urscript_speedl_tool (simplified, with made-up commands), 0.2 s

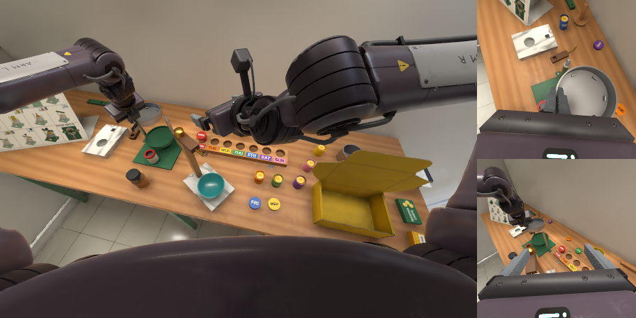R -54 264 320, -53 47 70, 80 0 60, 110. L -421 443 473, -40 87 30, 62 1 79, 3. Base. Camera 657, 0 84 54, 100 0 0

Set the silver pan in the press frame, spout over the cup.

right: speedl(in_tool([0.000, 0.000, 0.000, 0.00, 0.00, 0.00]), a=5)
right: rq_move(1)
left: speedl(in_tool([-0.121, -0.006, 0.181, 0.00, 0.00, 0.00]), a=5)
left: rq_move(255)
set_base([0.000, 0.000, 0.00])
